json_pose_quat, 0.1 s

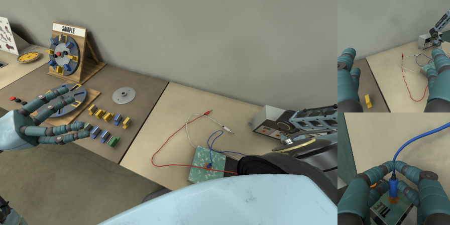R 101 -693 45, -46 -45 -76, 50 58 -64, 0, tips 19 -4 131, 19 7 132, -19 12 130, -19 -13 130. L 372 140 402, 30 -94 -15, -95 -30 -4, 112, tips 19 66 131, 19 -66 131, -19 -66 131, -19 66 131. Base. Camera 118 -25 651, 55 -20 -81, -34 -94 0
{"right": {"position": [0.101, -0.693, 0.045], "rotation": [0.142, -0.334, -0.878, 0.313], "gripper": 0.000, "thumb": [0.019, -0.004, 0.131], "index": [0.019, 0.007, 0.132], "middle": [-0.019, 0.012, 0.130], "ring": [-0.019, -0.013, 0.130]}, "left": {"position": [0.372, 0.140, 0.402], "rotation": [0.371, 0.604, -0.461, 0.534], "gripper": 0.112, "thumb": [0.019, 0.066, 0.131], "index": [0.019, -0.066, 0.131], "middle": [-0.019, -0.066, 0.131], "ring": [-0.019, 0.066, 0.131]}, "base": [0.000, 0.000, 0.000]}

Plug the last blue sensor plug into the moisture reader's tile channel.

{"right": {"position": [0.113, -0.703, 0.046], "rotation": [0.137, -0.334, -0.878, 0.314], "thumb": [0.019, 0.030, 0.104], "index": [0.019, -0.039, 0.085], "middle": [-0.019, -0.034, 0.090], "ring": [-0.019, 0.032, 0.092]}, "left": {"position": [0.371, 0.140, 0.402]}, "base": [0.000, 0.000, -0.001]}
